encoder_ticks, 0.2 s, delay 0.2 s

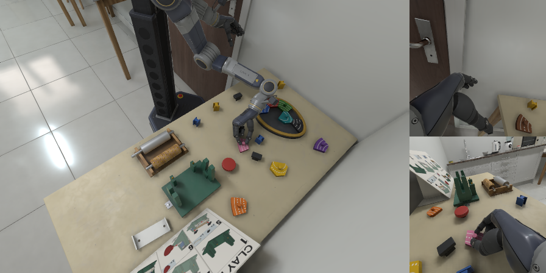R joints -19 32 42 60 -76 -91 155, 467 -435 825, 31 -64 -71, -90 -43 0, 4, tips 16 33 124, 16 60 125, 7 44 70, -10 41 63, -21 40 57. L joints 2 -16 -71 120 -76 -104 131, 309 61 947, 70 -19 -69, -26 -96 0, 96, tips 15 12 123, 21 -106 124, 4 -106 125, -13 -107 122, -28 -104 102. Torso joints 610. Base. Camera 388 -857 1522, -10 49 -87, 96 29 5
1832,2413,2531,2730,1178,1017,3817,4,16,33,124,16,60,125,7,44,70,-10,41,63,-21,40,57,2074,1862,1244,3410,1185,865,3543,96,15,12,123,21,-106,124,4,-106,125,-13,-107,122,-28,-104,102,610,0,0,2048

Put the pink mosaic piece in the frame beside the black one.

1830,2423,2517,2779,1176,1009,3749,0,15,36,123,16,58,125,7,44,71,-10,40,63,-21,40,57,2073,1862,1244,3410,1185,865,3543,96,15,12,123,21,-106,124,4,-106,125,-13,-107,122,-28,-104,102,610,0,0,2048
